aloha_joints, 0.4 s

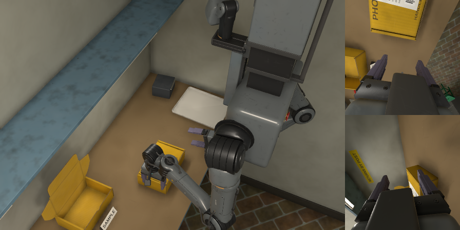R joints -39 17 -29 98 34 17 102, 300 -191 128, 97 2 -24, -24 0 -97, 80. L joints -10 6 -22 112 11 -100 -77, 346 145 156, 0 0 -100, -100 -2 0, 80. Torso joints 628. Base. Camera -88 939 1603, 27 -61 -74, -91 -42 2
[-0.175, 0.113, -0.389, 1.949, 0.192, -1.748, -1.339, 0.85, -0.674, 0.292, -0.513, 1.718, 0.592, 0.300, 1.789, 0.85, 0.628, 0.000, 0.000, 0.000]

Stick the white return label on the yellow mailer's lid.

done
